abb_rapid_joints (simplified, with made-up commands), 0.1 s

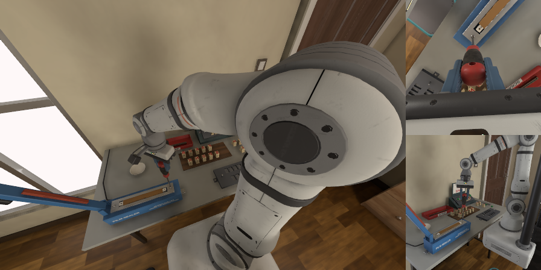R joints -30 -4 127 0 56 -108, 357 169 263, 1 1 -100, 68 73 1, 31. Torso joints 486. Base. Camera 2 123 724, 70 -24 -67, -33 -94 0
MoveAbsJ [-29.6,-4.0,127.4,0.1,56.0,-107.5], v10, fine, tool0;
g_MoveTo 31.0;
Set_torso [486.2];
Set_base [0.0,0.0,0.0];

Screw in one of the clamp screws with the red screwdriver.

MoveAbsJ [-29.7,-4.1,127.7,0.2,55.6,-137.0], v20, fine, tool0;
g_MoveTo 0.2;
Set_base [0.2,0.0,0.0];
